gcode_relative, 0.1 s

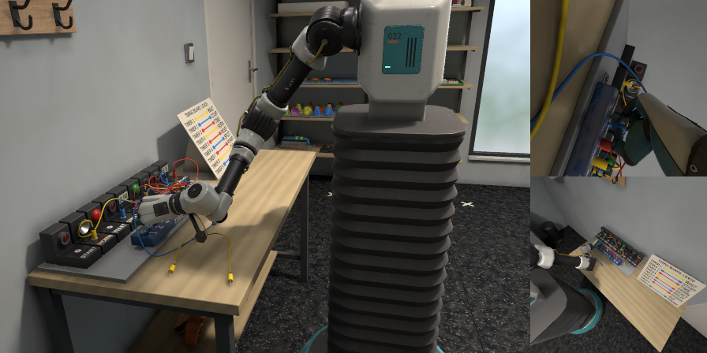R 151 -682 786, -61 -66 -43, 73 -68 1, 1, tips 16 35 106, 18 57 108, 7 45 63, -10 43 56, -22 42 51. Base. Camera 1144 -62 1307, -91 -24 -34, -24 97 -3

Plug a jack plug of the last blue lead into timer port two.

G91 G1 X0.0 Y0.0 Z0.0 A0.0 B0.0 C0.0 S0.5
M100 (thumb) 0.3 2.1 -1.5
M100 (index) 0.5 -1.6 -1.5
